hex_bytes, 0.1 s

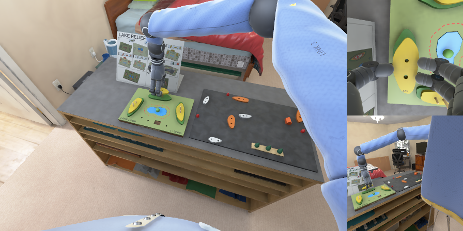R -80 638 695, 0 100 -1, -25 -1 -97, 39, tips 0 -31 159, 15 30 160, -15 30 160. Base. Camera 719, 0 78 62, 100 0 0

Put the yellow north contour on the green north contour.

804800825800800800D7E800800800800800800800800800800800800
